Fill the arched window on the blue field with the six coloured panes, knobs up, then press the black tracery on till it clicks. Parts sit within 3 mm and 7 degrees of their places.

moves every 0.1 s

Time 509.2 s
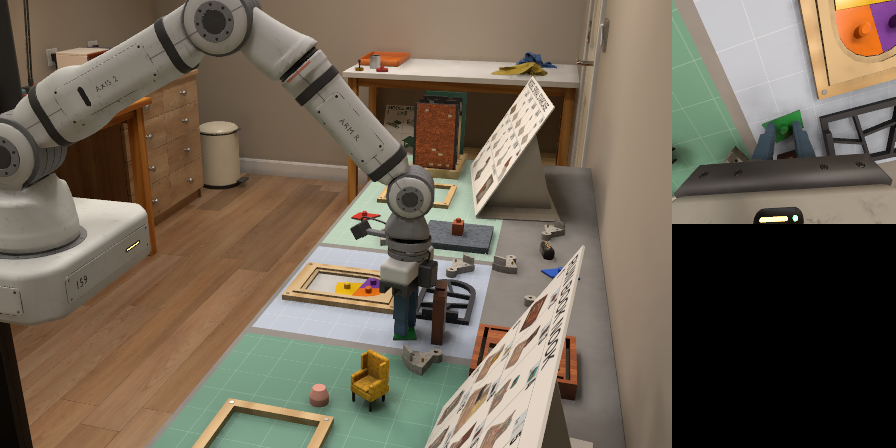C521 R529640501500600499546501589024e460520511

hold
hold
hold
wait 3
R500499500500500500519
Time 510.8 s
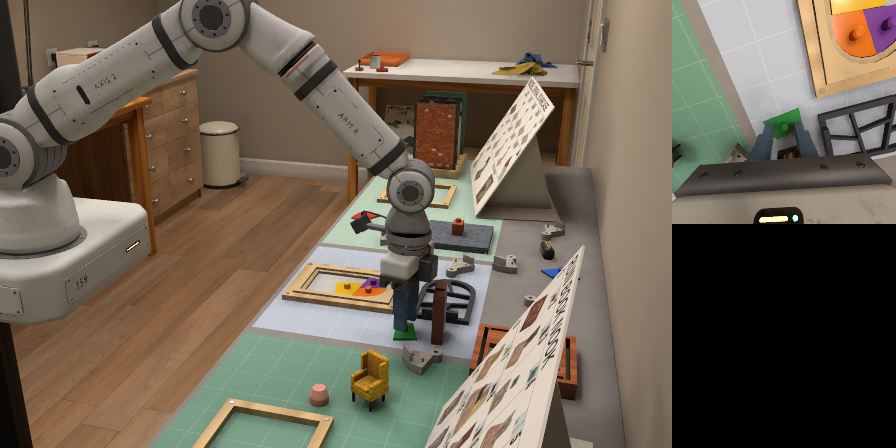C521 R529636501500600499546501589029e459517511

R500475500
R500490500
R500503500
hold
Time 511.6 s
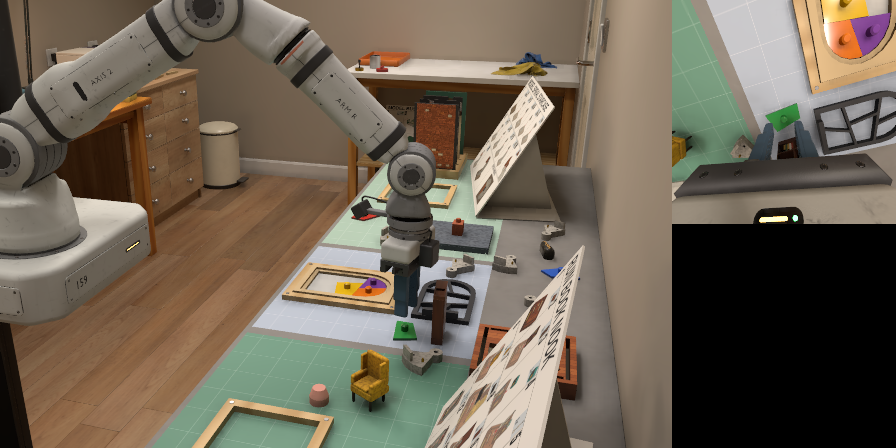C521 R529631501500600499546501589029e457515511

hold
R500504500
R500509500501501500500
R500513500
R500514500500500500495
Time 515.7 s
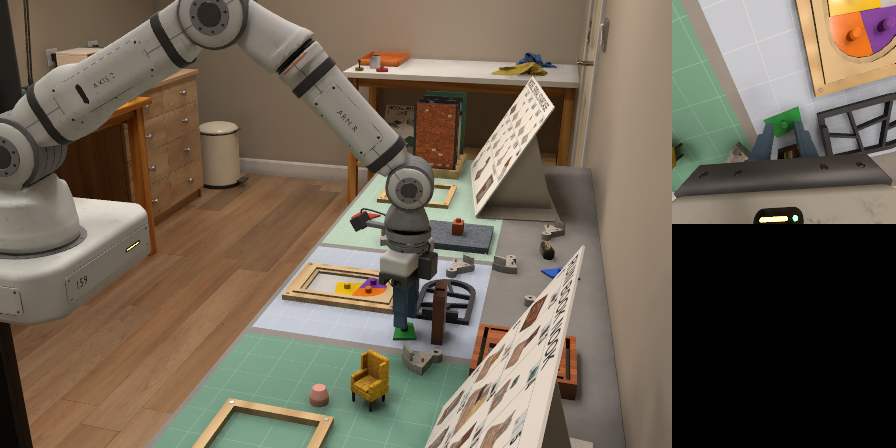C521 R529637501500600500547500588029e459517511

R500511501
R500507500
R500504499
hold
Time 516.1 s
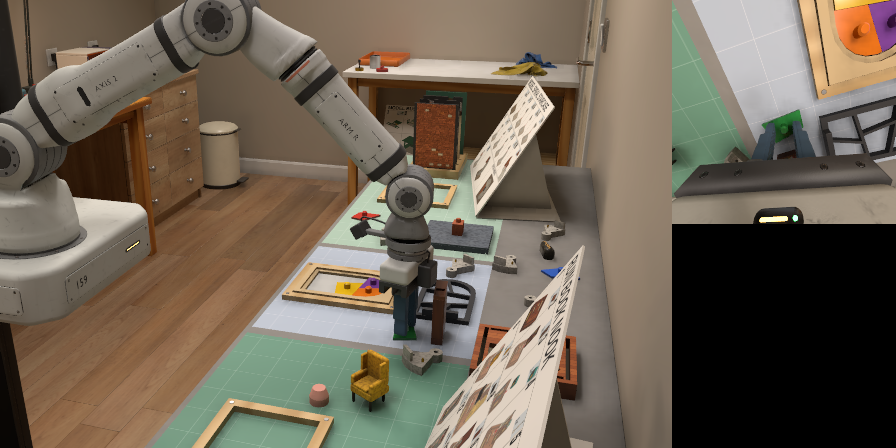C521 R529640501500600500547500588024e460519511

hold
R500500501500500500475
hold
hold
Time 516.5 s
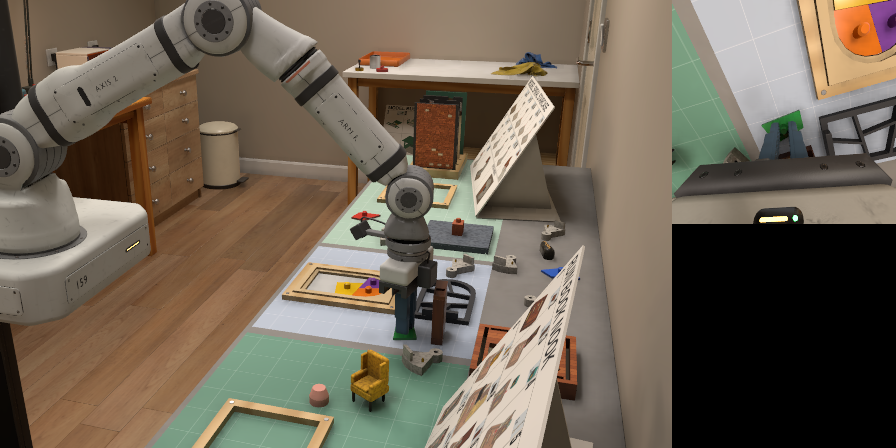C521 R529640502500600500547500588012e460520511

hold
hold
hold
R499492500
R499484500500502500500
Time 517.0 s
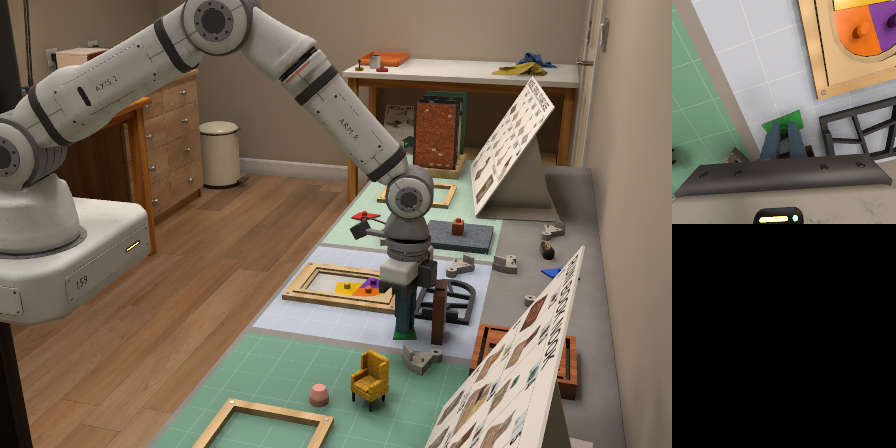C521 R529639502500600500547500588010e460519511

R498471504500513500500
R496464509500525500500
R491465520500530500500
R486472529500531501500
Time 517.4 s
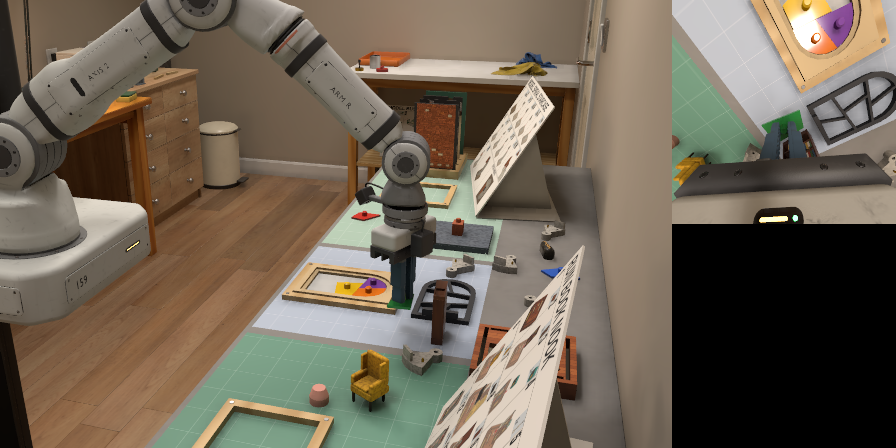C521 R527626506501600500571499571010e454510514

R483481537500532501500
R482488539500532500500
R481494540500532500500
R480497541500532500500
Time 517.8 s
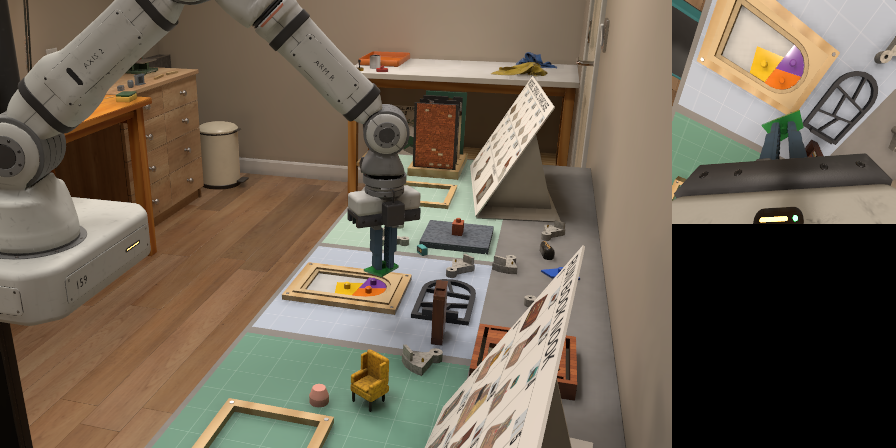C521 R519620522501600499595500531010e448502522

R481501541500532500500
R481505541500532500500
R481511539501532500500
R483516536501532500500
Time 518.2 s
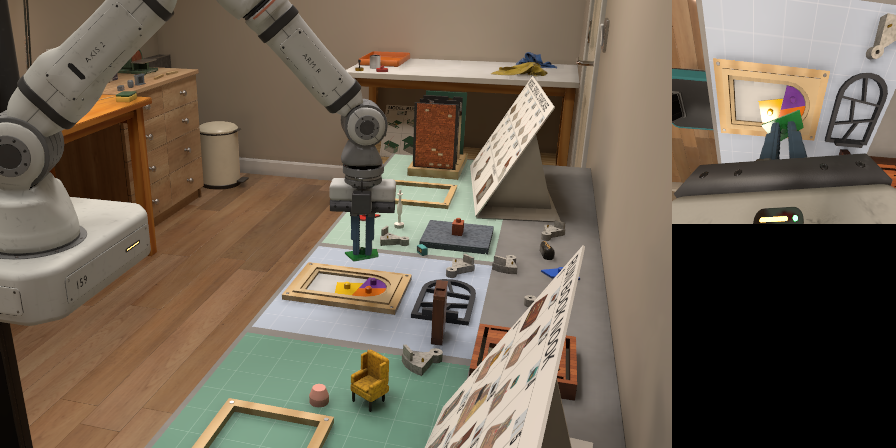C521 R511622539501600499599499485010e445499531

R487525528500532500500
R490532520500530501500
R495528510501521500500
R498517503501511500500
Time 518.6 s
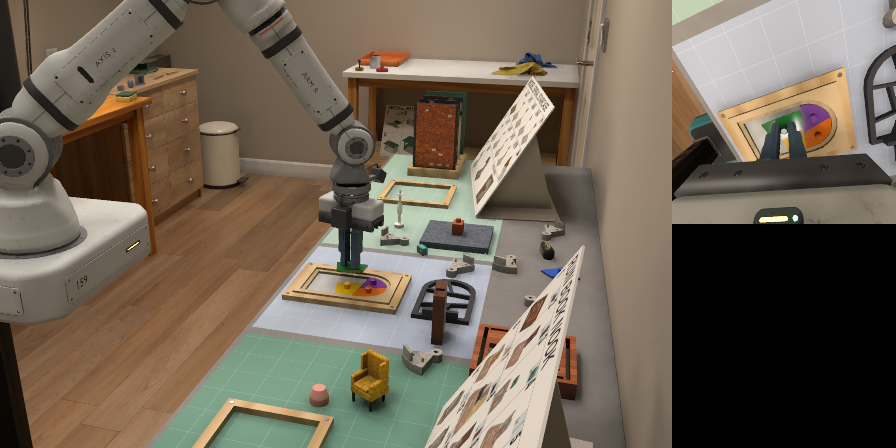C521 R507634548500600500585500447010e449504537

R500508500500505500500
R500505500
hold
hold
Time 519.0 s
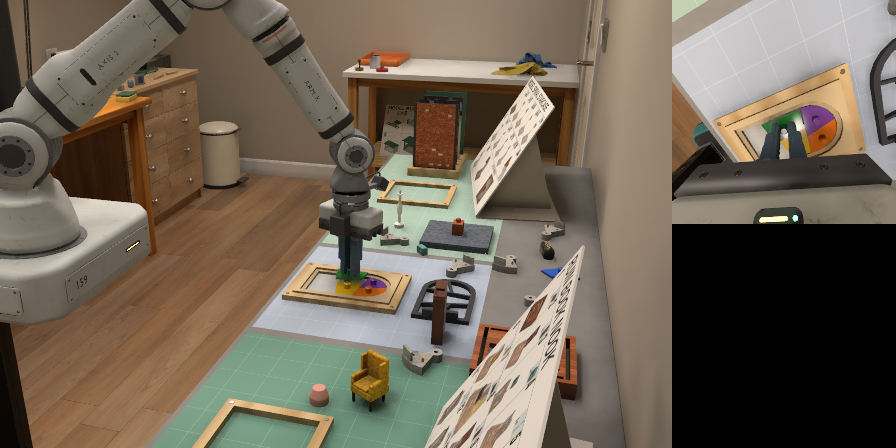C521 R507637548500600500582500443010e450506537

R500500500
hold
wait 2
R500501500
hold
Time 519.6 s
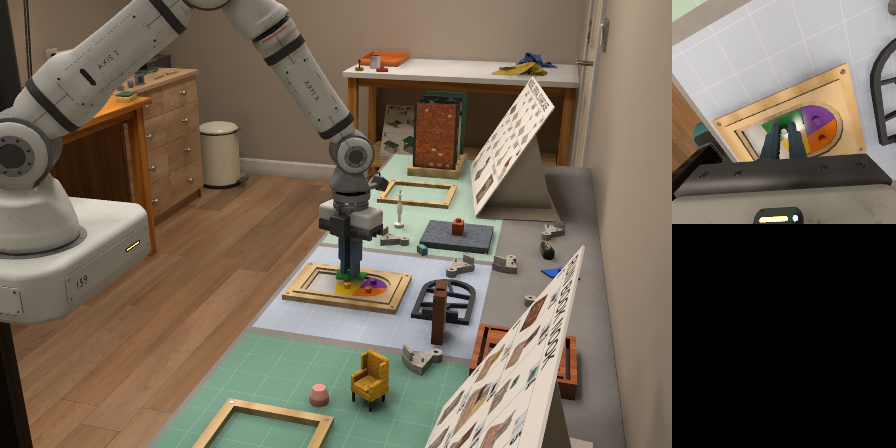C521 R507637548500600500582500443010e450506537

R500502499
hold
R500502500
R500503500
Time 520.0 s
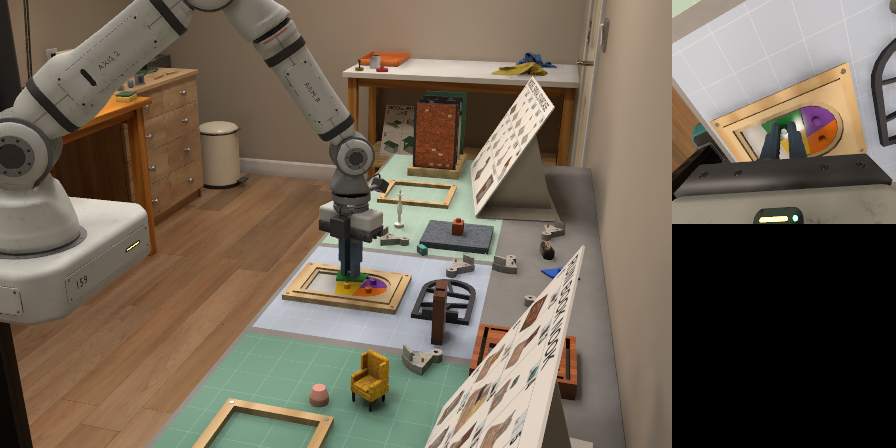C521 R507638548500600500582500443010e451507537

R500504500
R500503500
R500502500
R501501500
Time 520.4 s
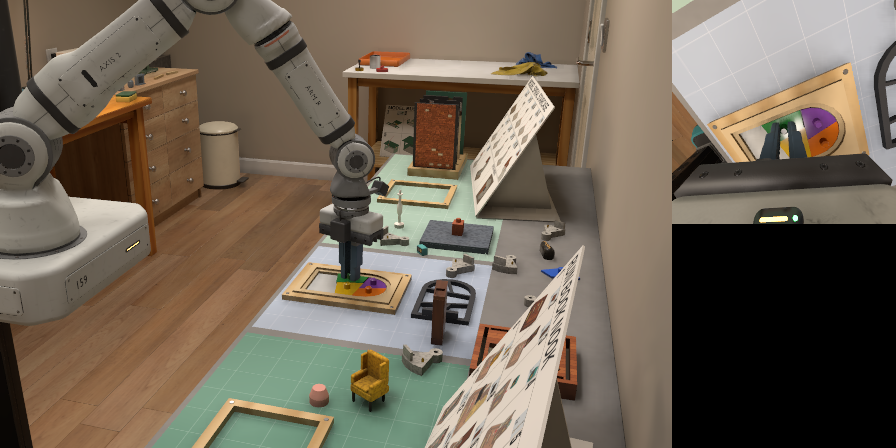C521 R507639548500600500582500443010e451507537

hold
hold
hold
R499500500500500500510
hold
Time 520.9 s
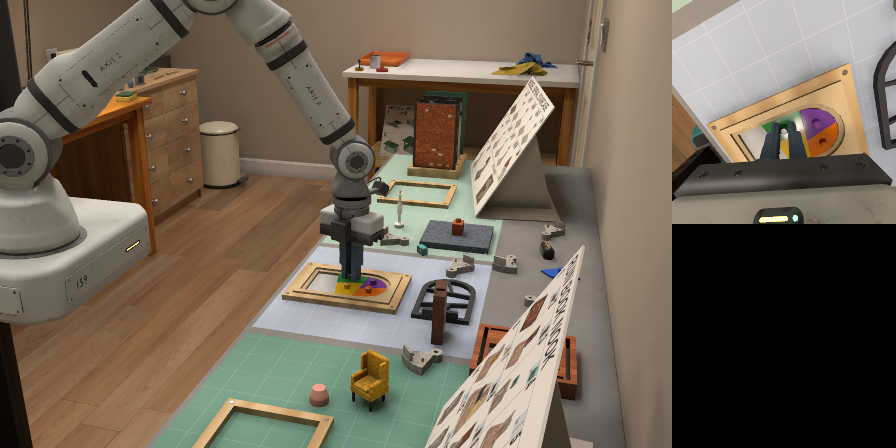C521 R507639548500600500582500443011e451508537

hold
hold
R500497500
R500491500
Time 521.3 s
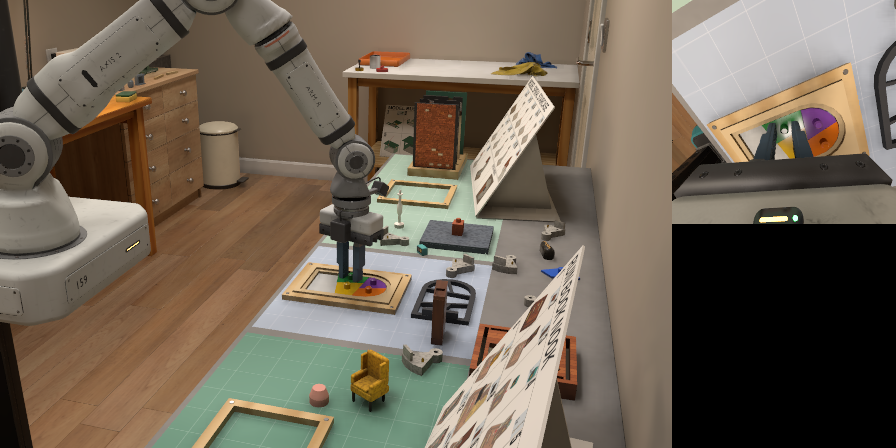C521 R507639548500600500582500443020e451507537

R501480503500496500509
R501469509500491500500
R502466521500487500500
R503471535500484500500
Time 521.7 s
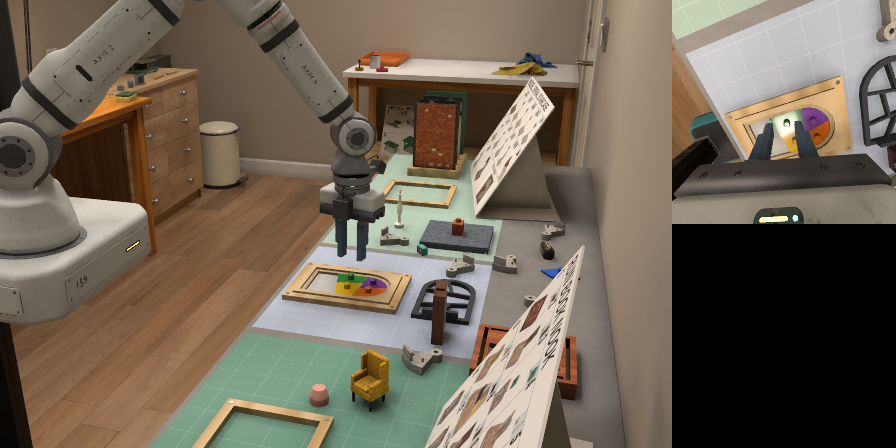C521 R508628552500600500588500453029e446502538

R505480546500483500500
R506488551500483500500
R505494552500482500500
R505498552500482500500
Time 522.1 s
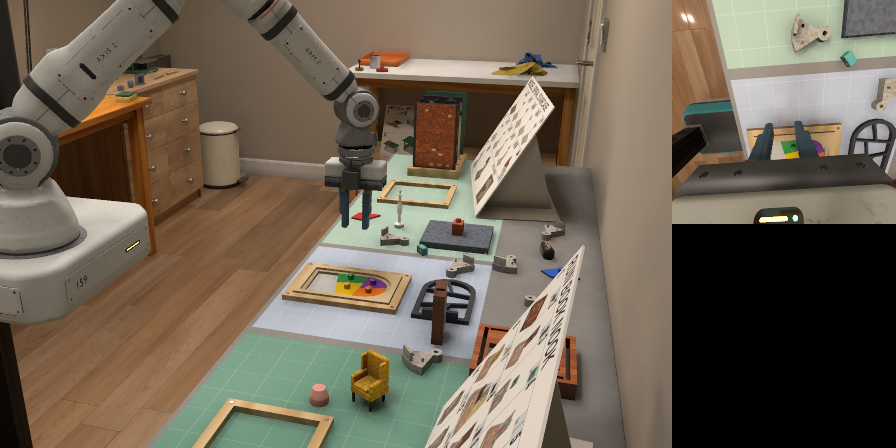C521 R510622573500600499597499477029e444503548

R505500552500483500500
R506500552501483500500
R506500552501483500500
R505500552501483500500
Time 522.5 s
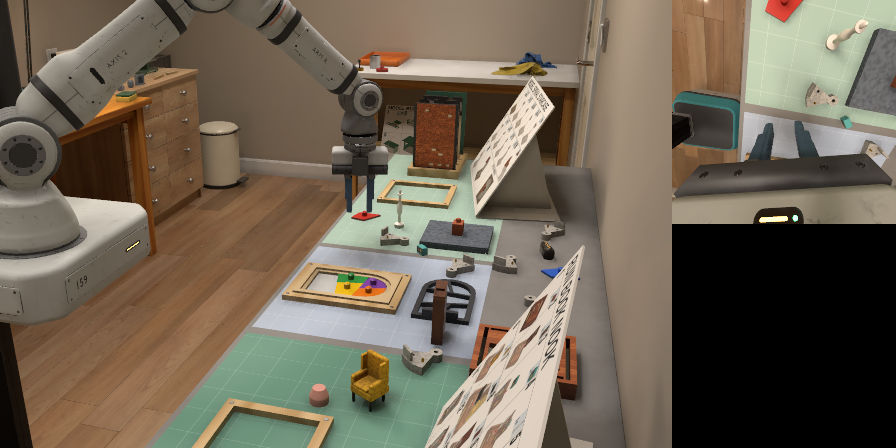C521 R512621595500600499600500502029e445510560

R505500553500483500500
R505500553500483500500
R506502552501483500500
R506504551501483500500
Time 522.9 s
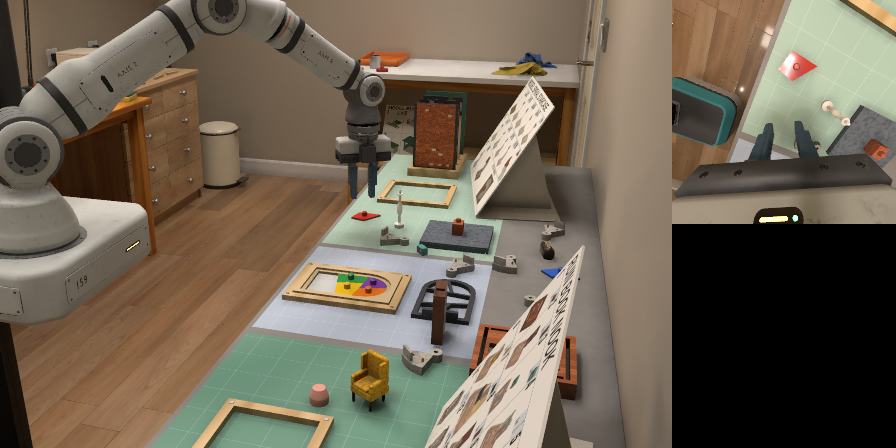C521 R514622617500600499596500527029e447520571

R505510548501483500500
R503518542501484500500
R502520529500488500500
R502517515500492499500
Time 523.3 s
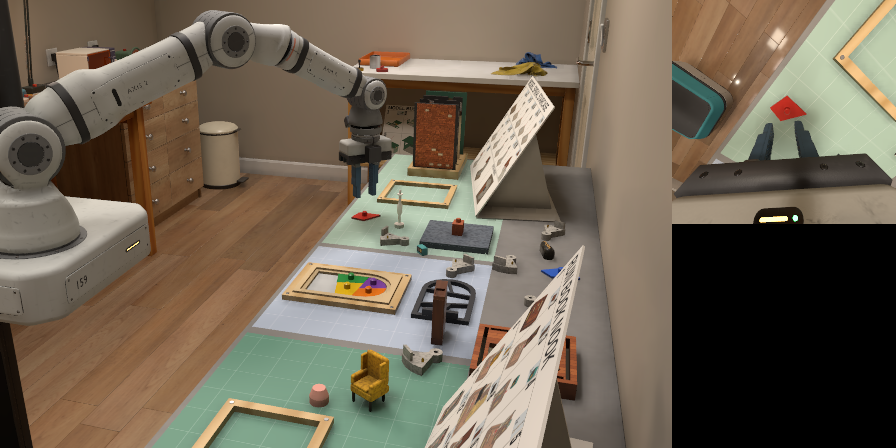C521 R516628634500600499588501548029e448536581

R501511505501496499500
R500506501501498500500
hold
hold
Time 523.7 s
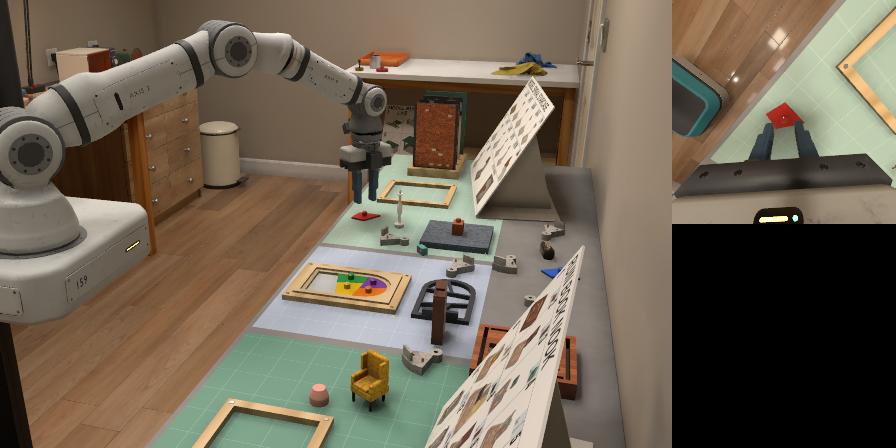C521 R516631636500600500586500552029e449539582

hold
hold
hold
R500504500
R500509500
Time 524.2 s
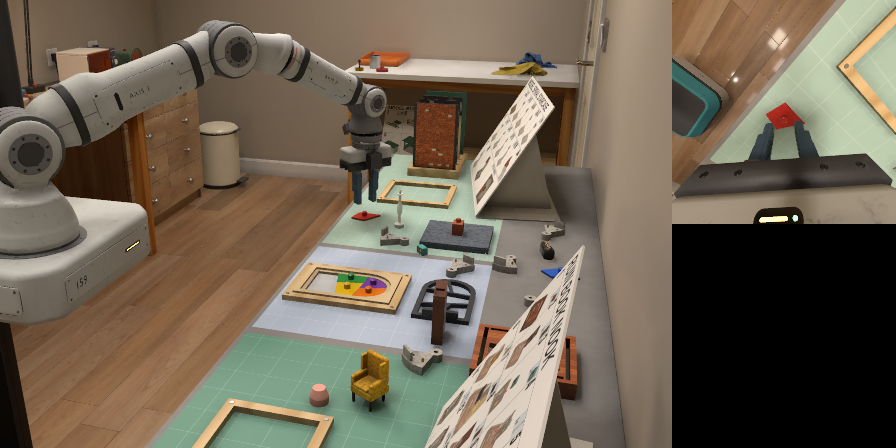C521 R516632636500600500586500552029e449539582

R500513501
R499514501500500500495
R499513500
R500510500
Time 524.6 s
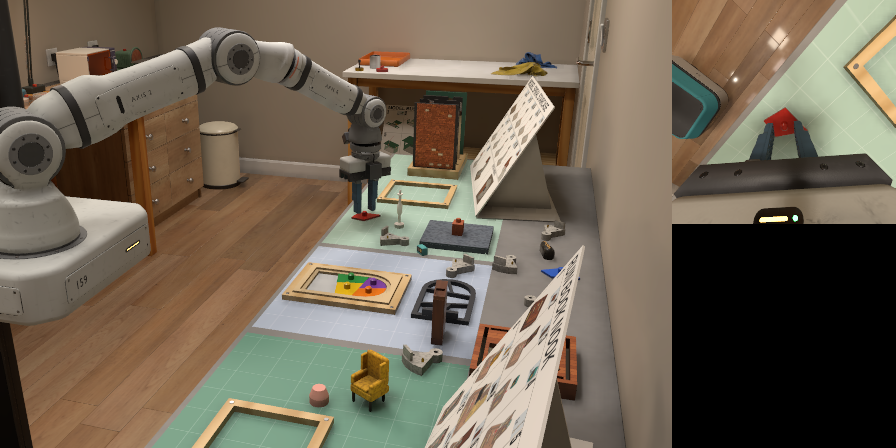C521 R516637636500600500586500552028e450543583

R500506500
R500504500
hold
hold
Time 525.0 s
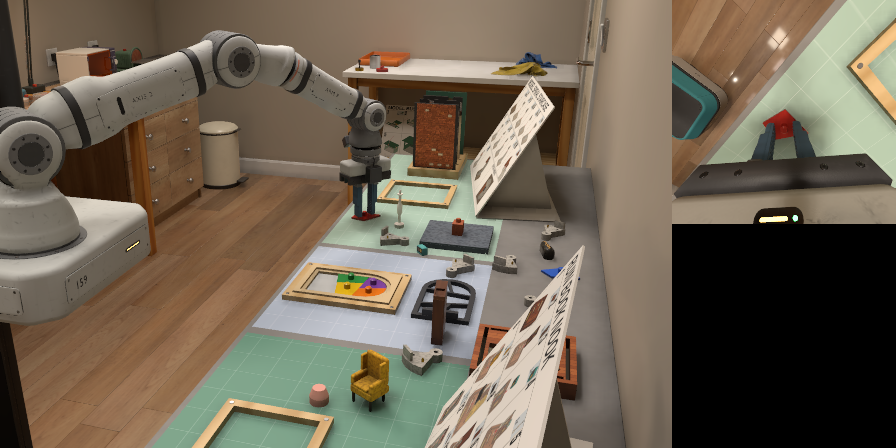C521 R516639636500600500586500552024e450544583

R500500500500500500475
hold
hold
hold
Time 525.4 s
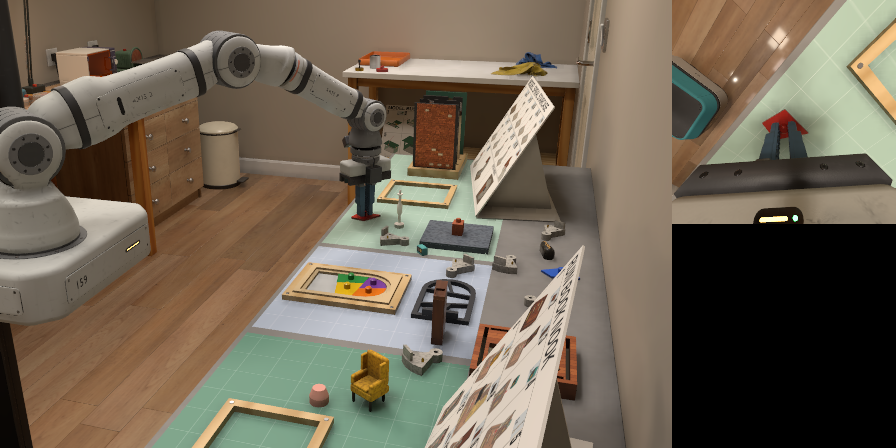C521 R516639636500600500586500552011e450544583

hold
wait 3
R500492500
R500483499500501500500
R498470493500507500500
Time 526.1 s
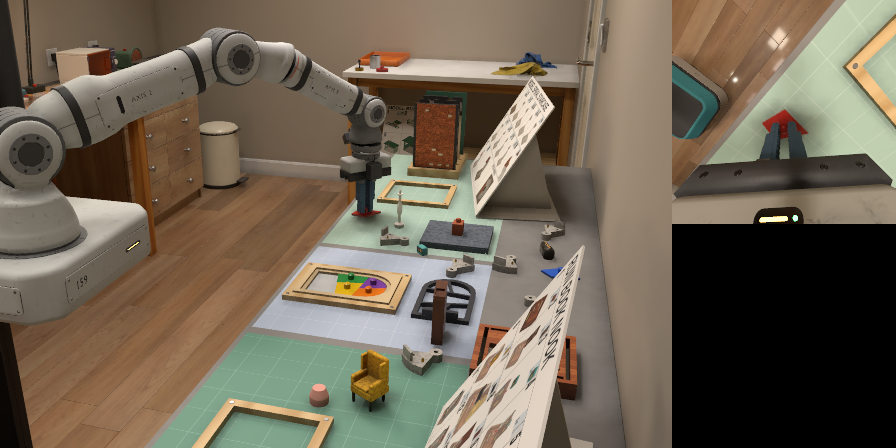C521 R516636636500600500586500551010e450542582

R496462485500514500500
R493463471500518500500
R490471458500519500500
R489481449500520500500
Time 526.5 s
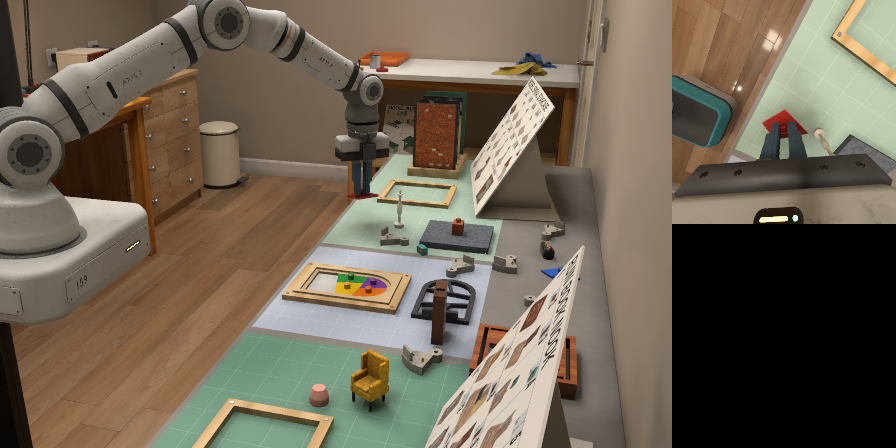C521 R514622625501600501596499530010e446524575

R488489446499520500500
R488495445499520501500
R487498445499520501500
R487499445500520500500
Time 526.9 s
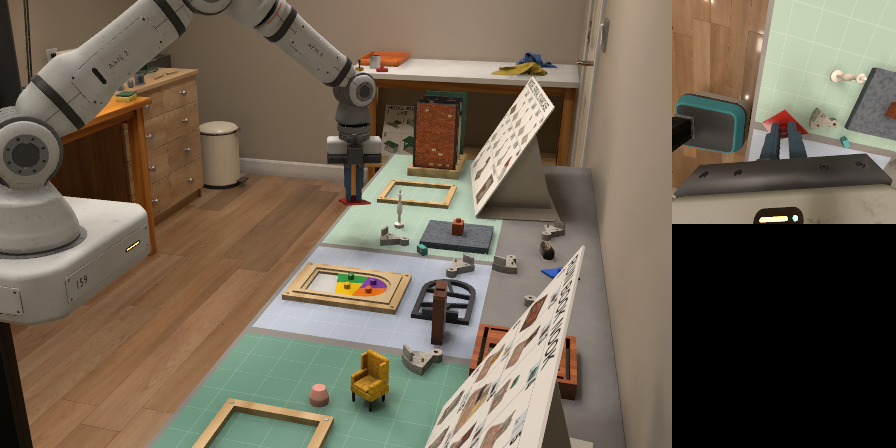C521 R509619602500600500600500500010e443508563

R487499445500519500500
R487499445499519500500
R488500445499520501500
R488501446499520501500
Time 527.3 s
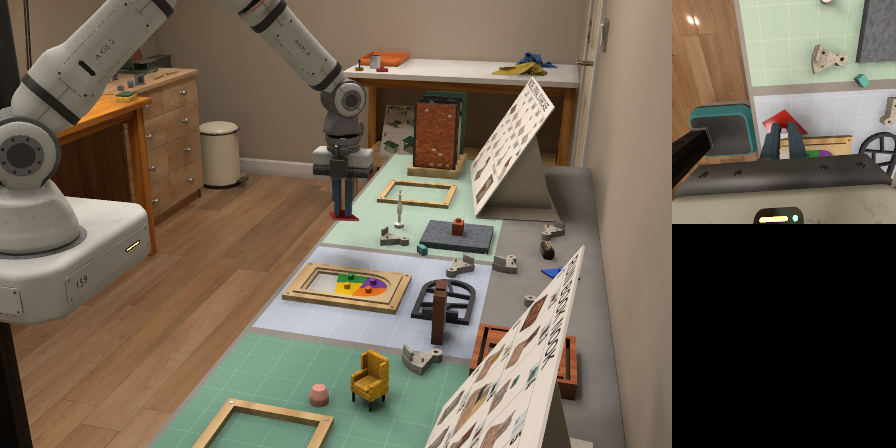C521 R503619578500600500596500472010e440499551

R487504446500520500500
R487509447500520500500
R488516450499519500500
R491528461499518500500
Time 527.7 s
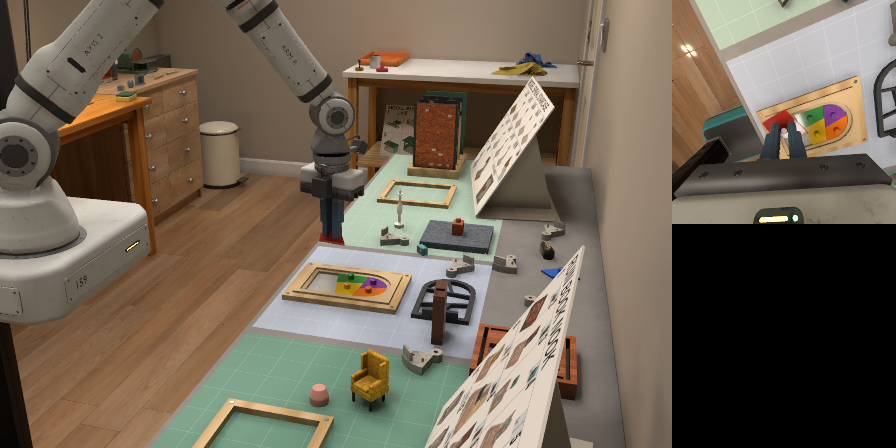C521 R498622558500600501585500448010e439495540

R494535474499517500500
R497528487500512500500
R499517496500506500500
R500508500
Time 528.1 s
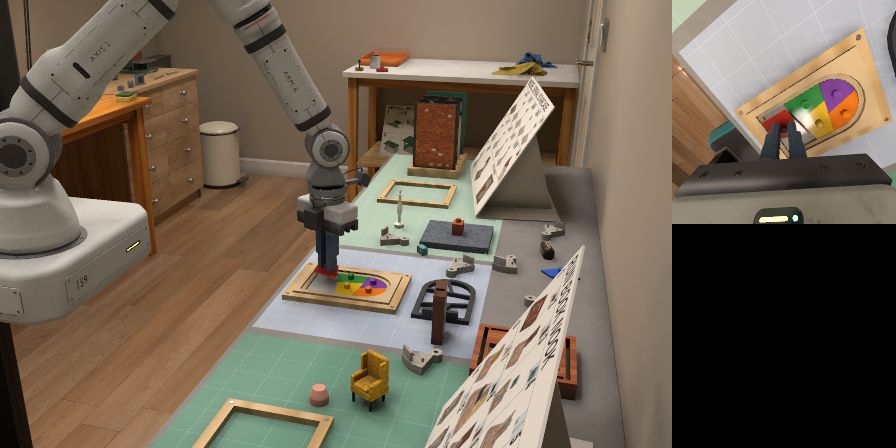C521 R496635549500600500572500431010e445500538

R500505501
R500502500
hold
R500500500
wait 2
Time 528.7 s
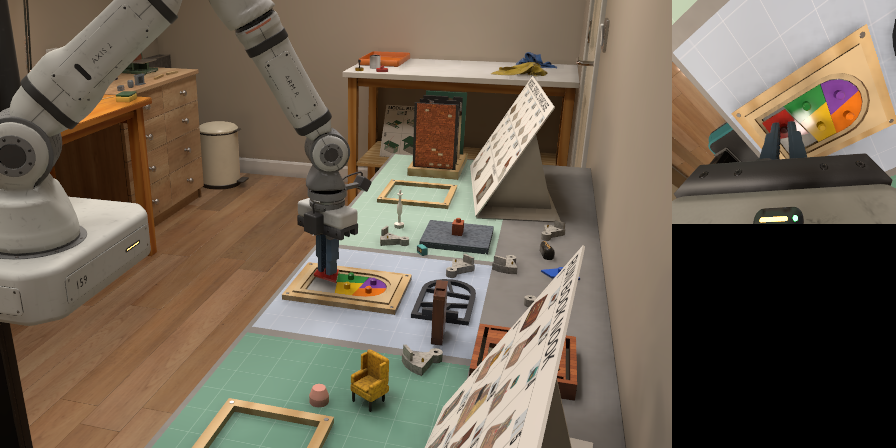C521 R496636549500600500572500431010e446501538

hold
R499501500
R499502500
R499502500
R500501500
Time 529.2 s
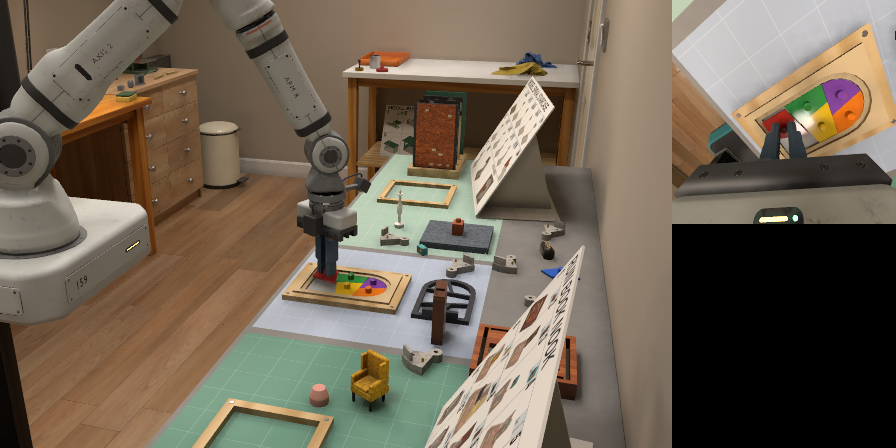C521 R496637549500600500572500431010e446501538

R500502500
R500503500
R500504500
R500503501
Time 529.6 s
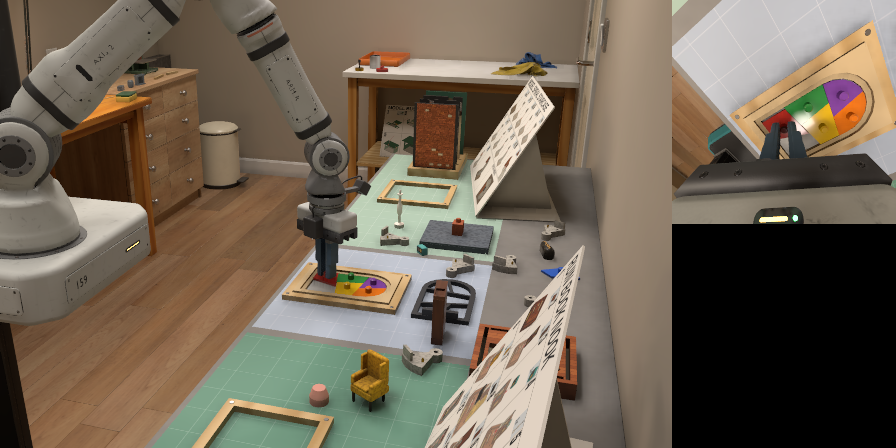C521 R496638549500600500572500431010e447502538

R500502501
R500501501
R500501501
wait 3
R499501500500500500510
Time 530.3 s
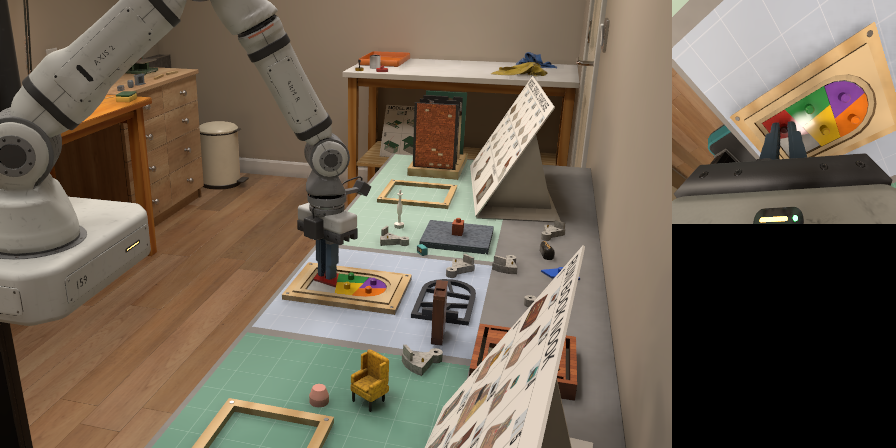C521 R496639549500600500572500431010e447503538

hold
hold
hold
hold
R500499500
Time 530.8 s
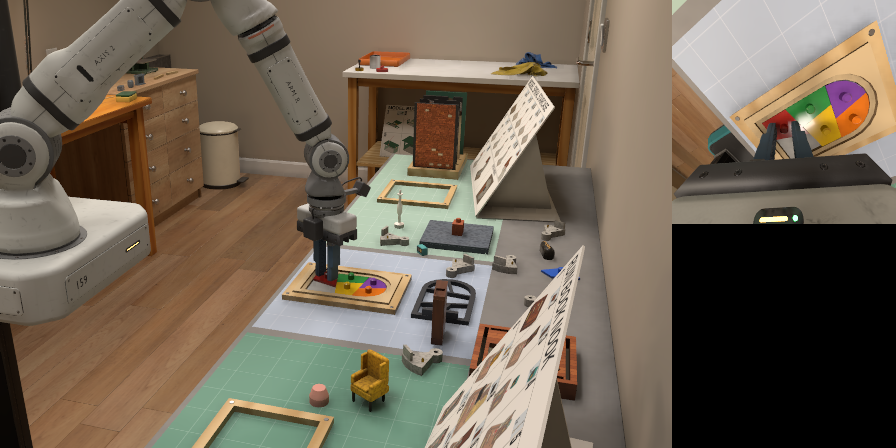C521 R496639549500600500572500431020e447503538

R500496500
R500489500
R497480496500501500509
R492470489500504500500
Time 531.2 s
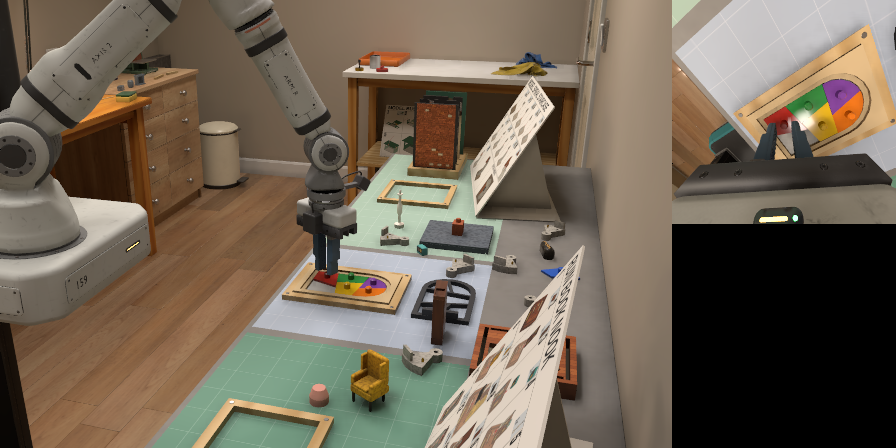C521 R496636549500600500572500431020e444500538

R483468478500506500500
R474475467500507500500
R469484460500508500500
R468490458500508500500
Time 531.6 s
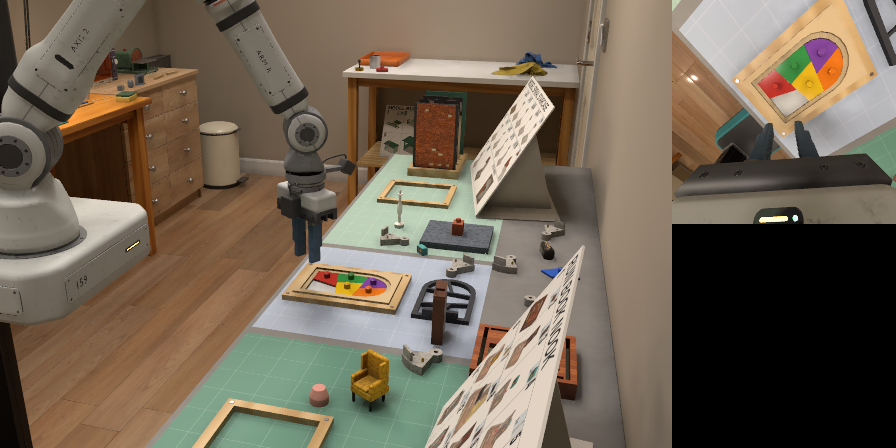C521 R486624536501600500565500424029e434489530

R467493457499507501500
R466494457499507501500
R466494457500507500500
R467494457500507500500
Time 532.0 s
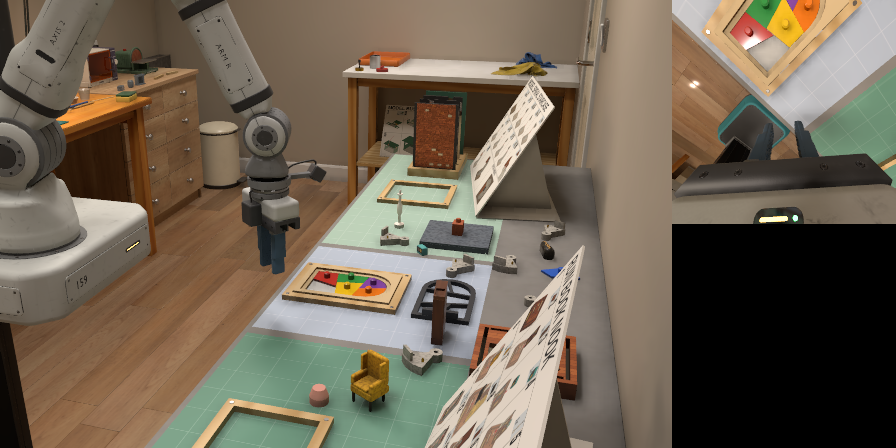C521 R472621518501600500556500417029e425483520

R466494457499508501500
R467495457499508501500
R467495456500507500500
R467495456500507500500
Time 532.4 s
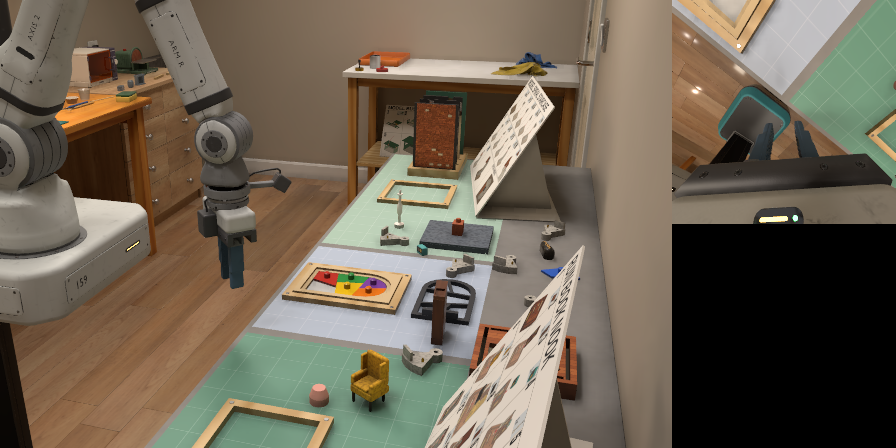C521 R458619500500600501547500412029e415479511

R466494456499507500500
R466494457499507501500
R467494457499507501500
R467495456499508501500
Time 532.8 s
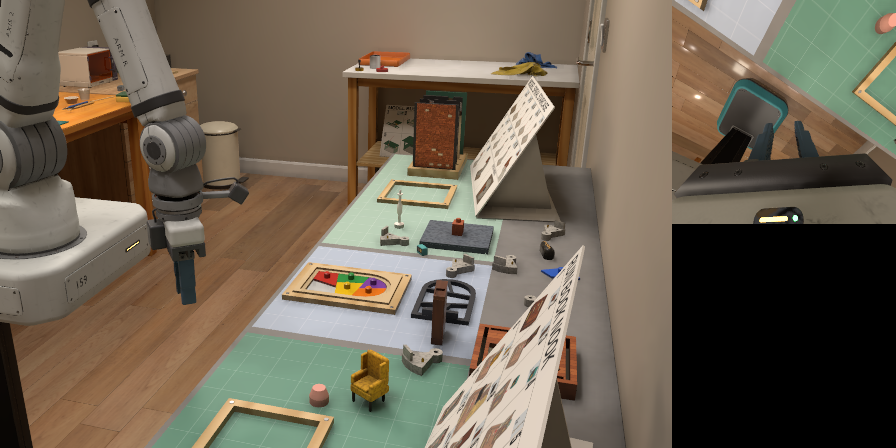C521 R443617482500600500537500407029e406476504

R467495456499508500500
R466495456500507500500
R466495456500507501500
R467495455499507501500
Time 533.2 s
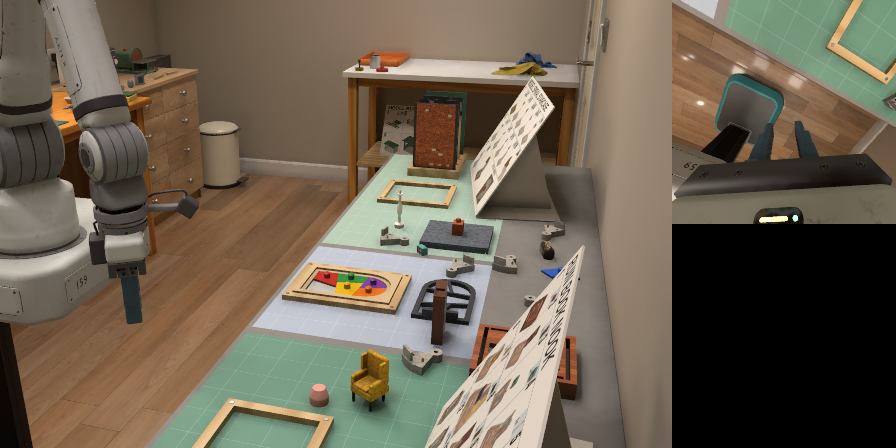C521 R429615464501600501526501404029e398476497

R467495455499507501500
R466495456499507501500
R467495456499507501500
R467495456499508501500
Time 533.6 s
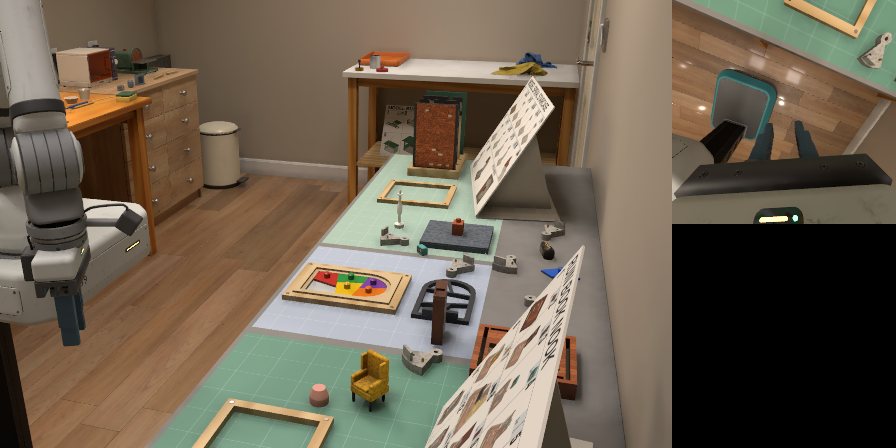C521 R415613446500600500516500401029e391476490

R468495456500507501500
R469495459500507500500
R475496466499506500500
R483497477499504501500
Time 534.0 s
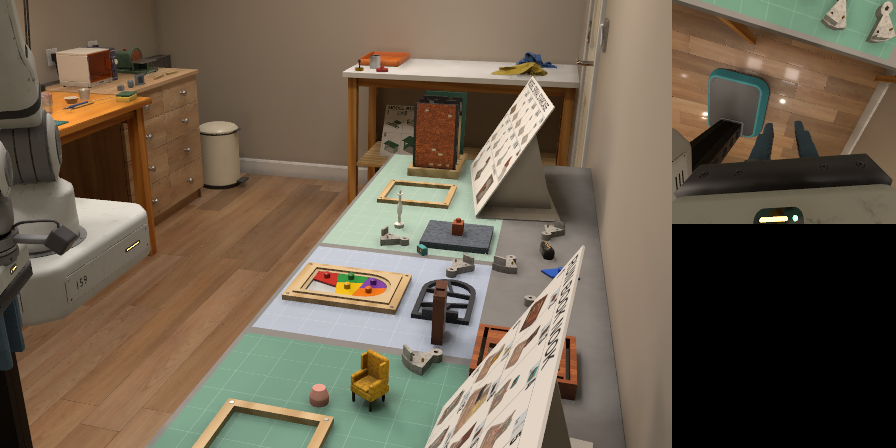C521 R402611429501600500506500400029e386478483

R491499487
R496500494
hold
hold
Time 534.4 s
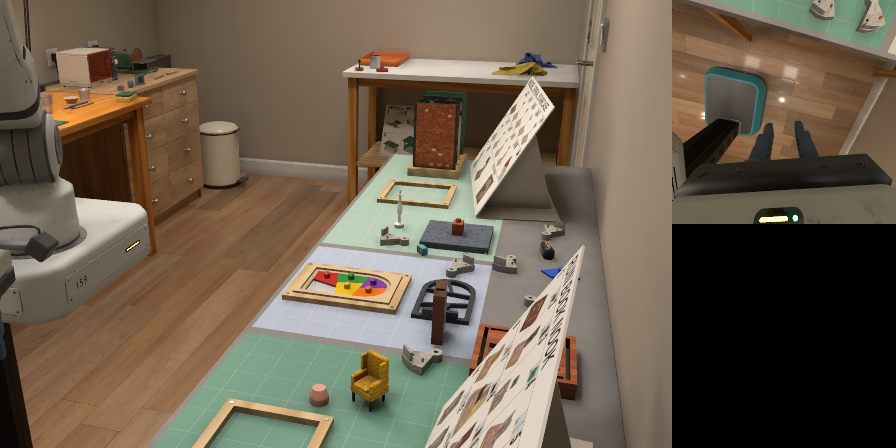C521 R400610426500600500504500400029e385479481

hold
B500500503
B500500511
B500500523
R501500500 B500500539
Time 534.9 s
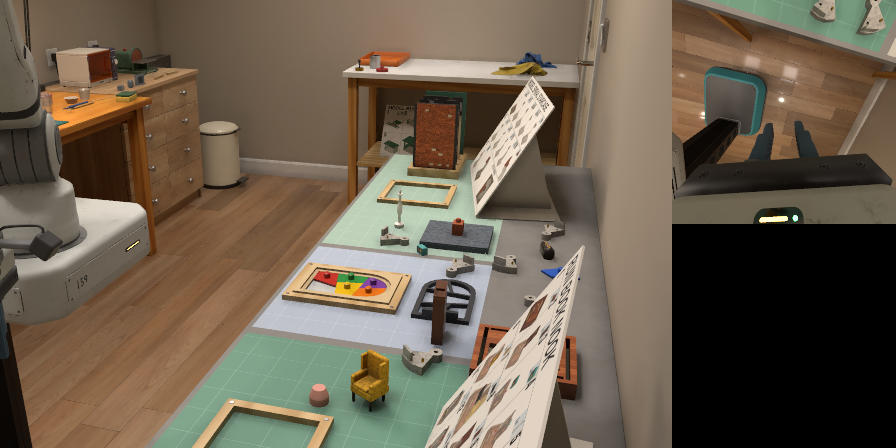C521 R401610426500600500506500400029e386479481

B500500555
B500500568
R501500501 B500500581
B500500593
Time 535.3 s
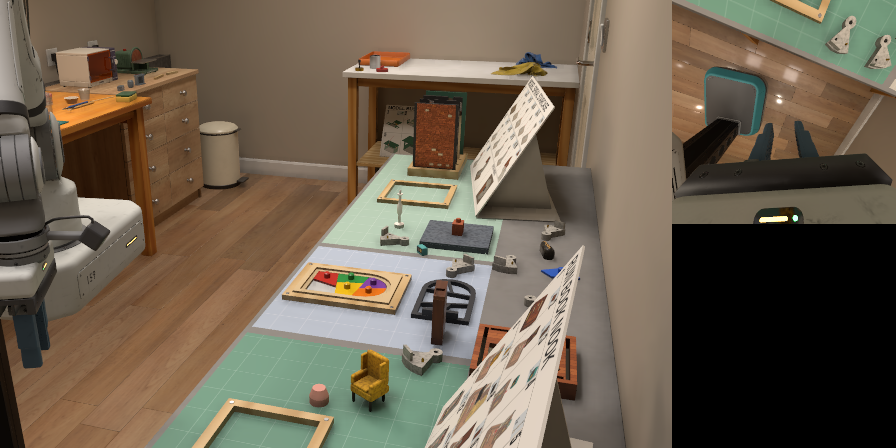C521 R414610432500600500518500402029e391479485

B500501603
B501501611
R501500501 B500501615
B500501616
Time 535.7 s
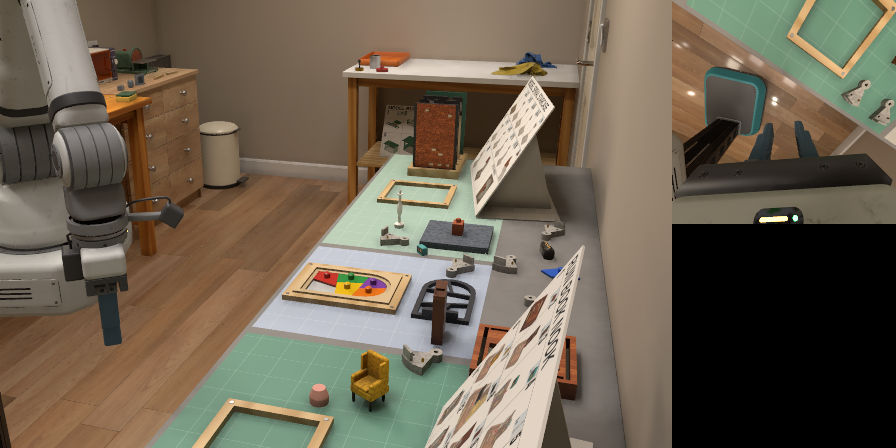C521 R432610445500600500539500408029e399479492

B501503614
B499501611
B498501603
R499500498 B500505590
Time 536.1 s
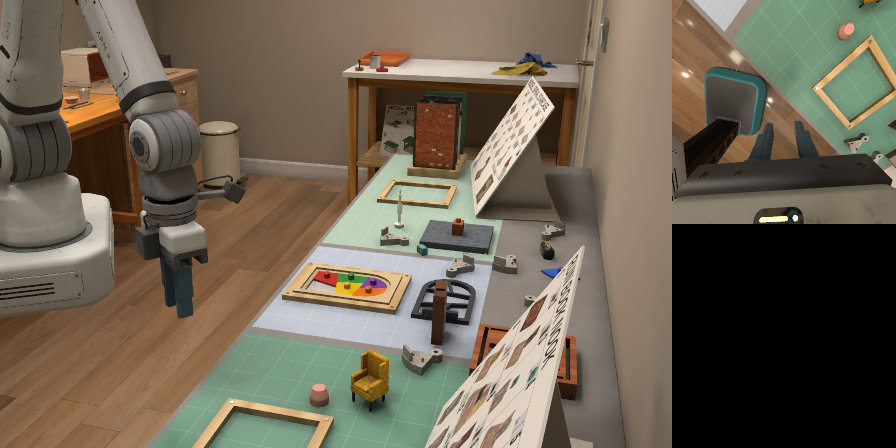C521 R449610463500600500559500419029e406479502

B499505581
R500500499 B498503570
B500506554
B500506540
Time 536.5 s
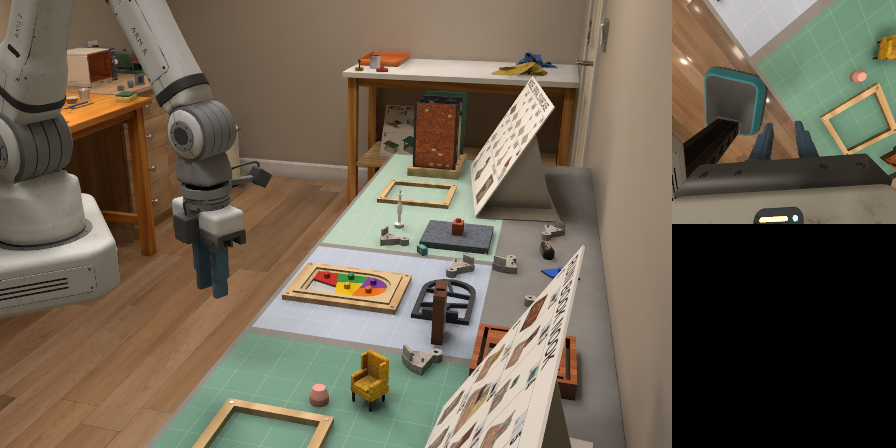C521 R457610477500600500570500429029e410479509

R500500500
hold
R499500499
R500500500
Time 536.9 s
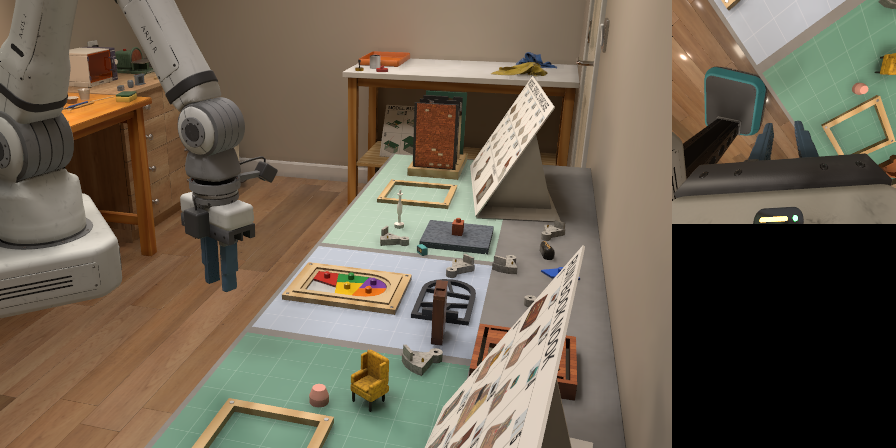C521 R459610481500600500572500431029e410479510

hold
hold
hold
hold
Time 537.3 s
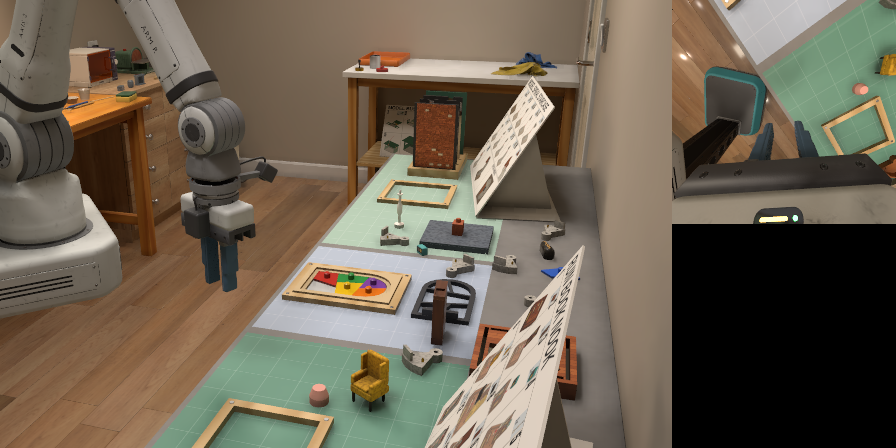C521 R459610480500600500573500431029e410479510

hold
hold
B501500501
B504500504
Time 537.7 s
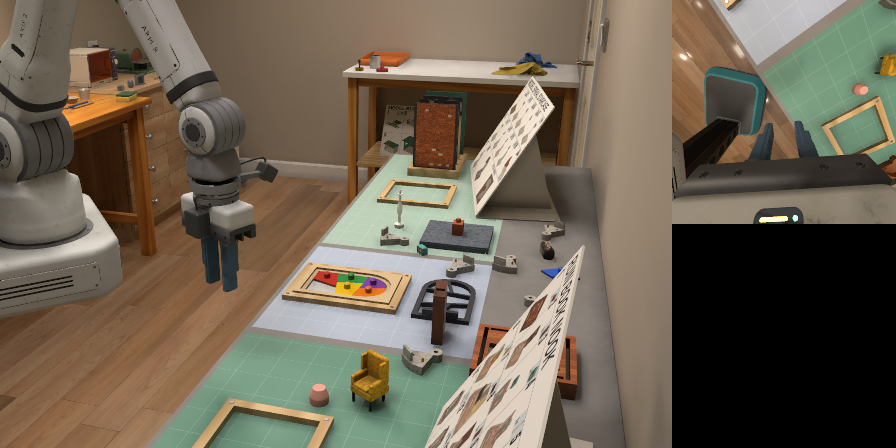C521 R459610480500600500573500431029e410479510

B510500511
B517500518
B523500523
B528500529
